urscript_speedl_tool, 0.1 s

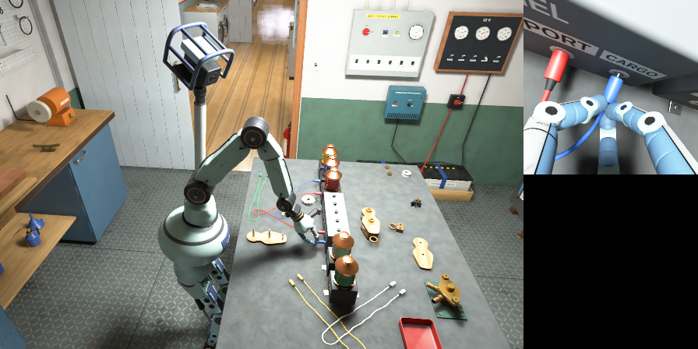R 261 1153 1146, 58 80 -15, -24 -1 -97, 3, tips 0 -13 145, -2 3 146, -11 2 151. Base. Camera 1196, 1 57 82, 100 -1 0

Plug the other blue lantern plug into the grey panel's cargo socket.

speedl(in_tool([0.000, 0.000, 0.000, 0.00, 0.00, 0.00]), a=5)
rq_move(238)
set_thumb([0.000, 0.000, 0.000])
set_index([-0.011, -0.007, -0.008])
set_middle([0.005, -0.005, -0.012])
set_base([0.003, -0.001, 0.00])
